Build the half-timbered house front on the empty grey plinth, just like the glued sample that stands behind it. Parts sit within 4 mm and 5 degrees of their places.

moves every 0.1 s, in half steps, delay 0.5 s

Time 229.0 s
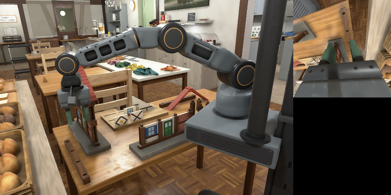C519 R436575412502600500413501451042e517509433

R500584500
R500554500
R498530501
R500514500
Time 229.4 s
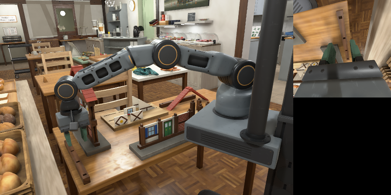C519 R434597411501600500416501446042e512522431

R500506500
hold
hold
hold
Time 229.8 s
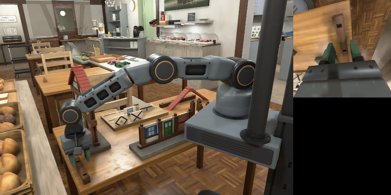C519 R434616411501600500416501447042e510534431

R502518499
R502536499
R500540500
R500532500498500501460
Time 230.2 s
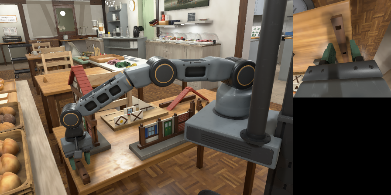C519 R434618411501600500415501447042e509535431

R500522500498500501460
R500514500500500500460
R500506500
R500502500500500500464
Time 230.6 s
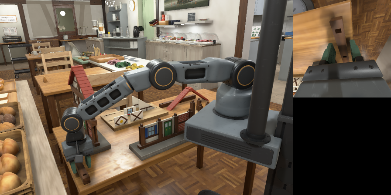C519 R434623411501600500415501447042e509538431

hold
hold
hold
hold
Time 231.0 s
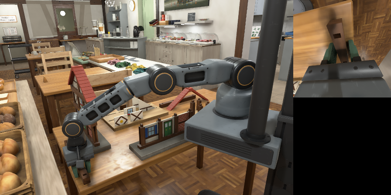C519 R434627411501600500415501447031e509543431

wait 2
R500480500
R500456500
R501424502
R503400501
R502382499
R502376499
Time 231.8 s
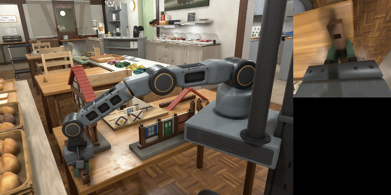C519 R434627411501600500415501447024e509543431

R501370502
R503370501
R503372501
R500372500
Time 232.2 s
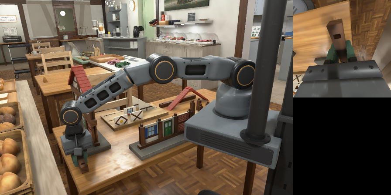C519 R434613411501600499415500447024e510530431

R500372500
R503378501
R507392502
R511408503
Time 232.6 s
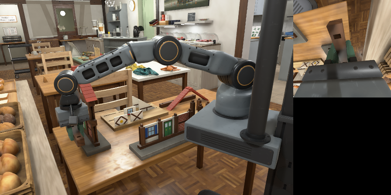C519 R434585411501600499415500447024e514516432

R523404505
R534400508502502499500
R534416501500510500500
R527446491500520500500
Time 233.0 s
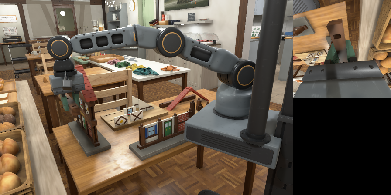C519 R434558411501600499415500447024e516511432

R528484489500526500500
R540514493502528499500
R557532500501532502500
R569542505501536502500
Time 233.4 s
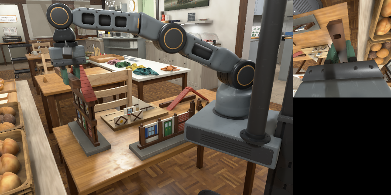C519 R439537412501600500415501447024e518507433

R577548510500540500500
R587560520502548499500
R596568530501556497500
R598572542501558497500
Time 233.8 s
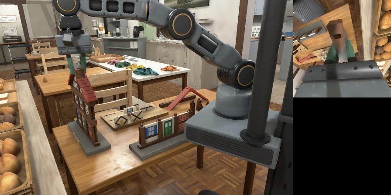C519 R445532410501600500407501463024e526495433

R593574552502558499500
R586574562502558499500
R580572571501560497500
R572570579501558497500
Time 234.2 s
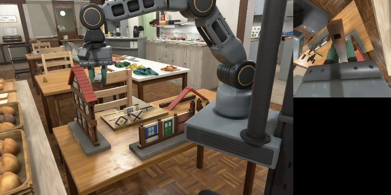C519 R461543412500600499400500494024e542479437

R563570584501556497500
R553568586501550497500
R543566579502542499500
R528570560502532499500
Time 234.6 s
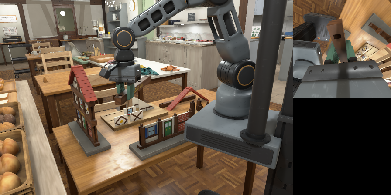C519 R481559423499600499407500537024e556471443

R517566539502520499500
R506548519
R502526508502502499500
R503512501
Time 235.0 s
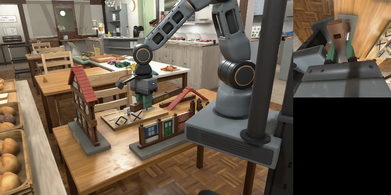C519 R495574440500600499430501571024e560469448

R500506500
hold
hold
hold
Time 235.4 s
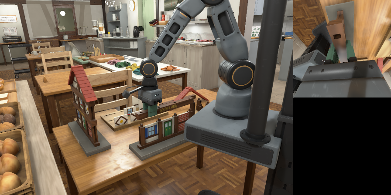C519 R499587450500600499443500582024e554472450

R500502500499504498500
R502506499501508497500
R502510499502508499500
R500510500
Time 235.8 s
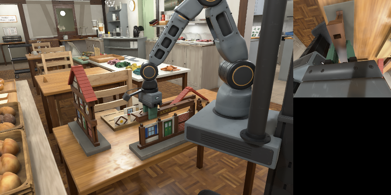C519 R499589450500600500443500582024e553472450

R500510500
R500510500
R500510500
R500510500
R500510500
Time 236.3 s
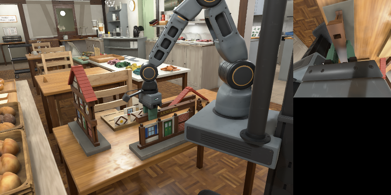C519 R500590450500600500447500585024e552473450

R500510500
R500510500
R500510500
R500506500
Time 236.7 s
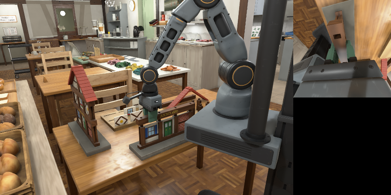C519 R500593450500600500447500585024e550474450

hold
hold
R501500502500500500516
hold
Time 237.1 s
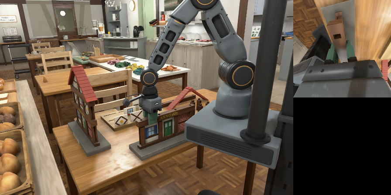C519 R499595450500600500447500585024e548475450

R500498500
hold
hold
hold
hold
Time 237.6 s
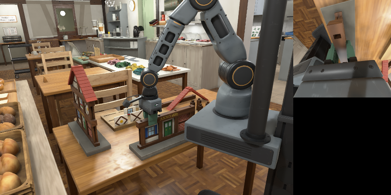C519 R499596450500600500447500585024e547475450

hold
R502482499
R503460503
R507444515499506498500
R509440529499512498500
R517454551501522497500
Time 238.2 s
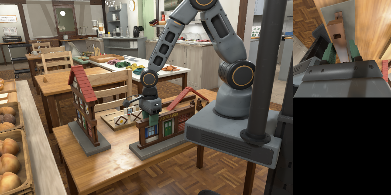C519 R499596450500600500447500585040e547475450

R528472573503532495500
R541490594503544491500
R553500609503552491500
R563504610503556491500
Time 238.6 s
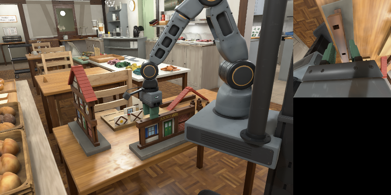C519 R500587452501600500450500586040e553472451

R573504607501558489500
R581504600501558489500
R589504597501558489500
R594504587501558489500
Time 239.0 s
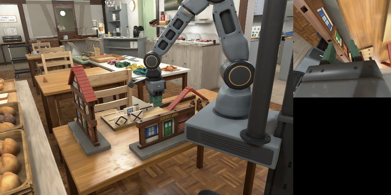C519 R507582469505600500474501597040e561469455

R601506578499560490500
R607506570496560489500
R611504563497558490500
R610504552495554491500
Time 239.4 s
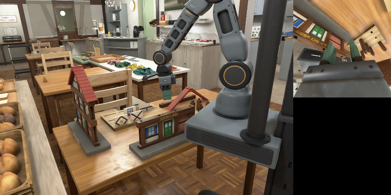C519 R523582491512599497517501599040e565469462

R607508545495550491500
R589522534496540493500
R568540522496530495500
R542556513499518496500
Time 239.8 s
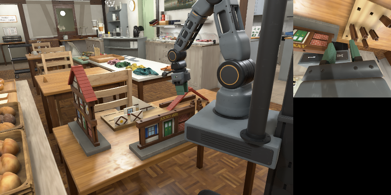C519 R545583507515598488557501582040e570469468

R523564507501508497500
R509552501
R502530499
R500514500500500500500
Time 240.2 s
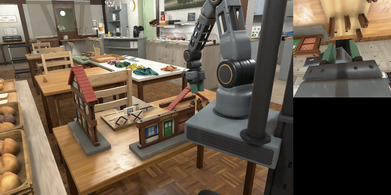C519 R565586515514597479581501559040e575470475

R500508500
hold
hold
hold
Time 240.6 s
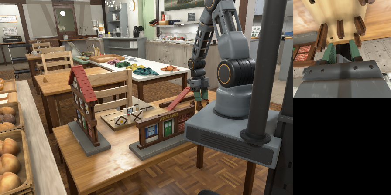C519 R570598517514597478584500554040e575475486

R498520501
R498538501500502500500
R498544501
R500536500500500500460
R500526500
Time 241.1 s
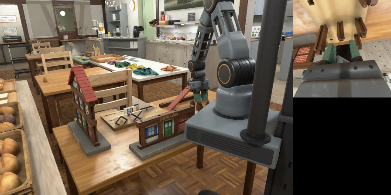C519 R570599517514597478584500554040e574476488

R501516502
hold
hold
hold
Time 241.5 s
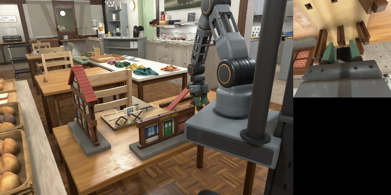C519 R570606517514596477585500553040e573480494

hold
hold
hold
R500482500
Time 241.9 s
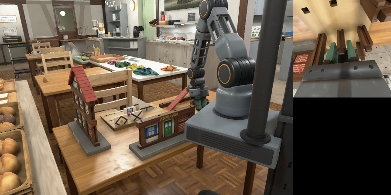C519 R570610517514596477585500553022e572482497

R500458500
R499428498
R499406498
R499390498500500500500
R499386498
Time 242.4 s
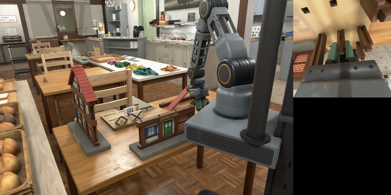C519 R570609517514596477585500553020e572482497

R488398496500496500500
R474420492497490499500
R453446484497480499500
R432464478498472501500
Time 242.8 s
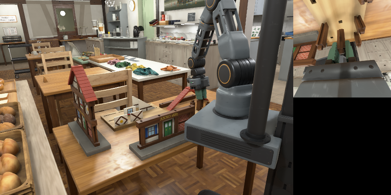C519 R570592517514597478585500553020e575474485

R411482466500462500500
R395492455500454500500
R388494446498450501500
R392494441499450503500
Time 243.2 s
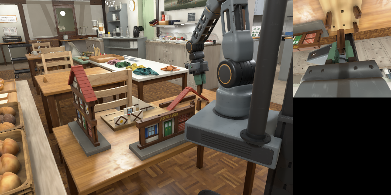C519 R566573515515597479582500558020e579467467

R397496435499450503500
R399496428498448501500
R403496422498448501500
R407496415498448501500
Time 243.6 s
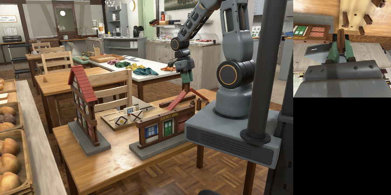C519 R546569507521596485561499579020e577467462

R411494409499446503500
R418496405498448501500
R425496398498448501500
R430496397498450501500
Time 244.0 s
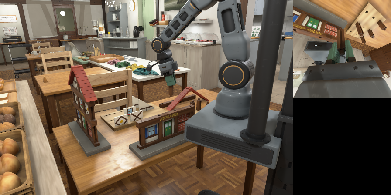C519 R525567493526596493528500596020e570467461

R438496394498450501500
R445500396498452501500
R457514413500462500500
R471526436500474500500
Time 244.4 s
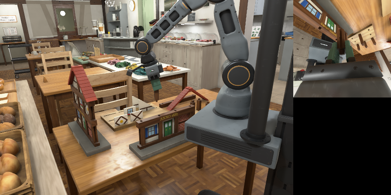C519 R506566473527596503489500599020e562469457

R484528463498484501500
R494522483
R499514496
hold
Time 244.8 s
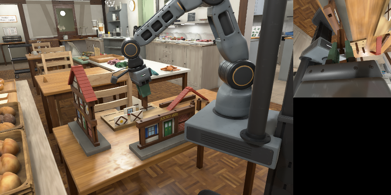C519 R494566451524596512455500589020e555471450

R500504500
hold
hold
hold
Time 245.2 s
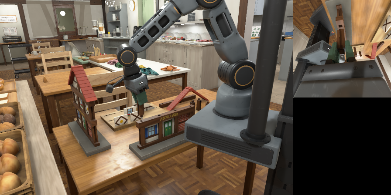C519 R491571444523596514447500585020e550474446

R500502500
R500506500
R500508500
R500510500
R500510500
R500510500
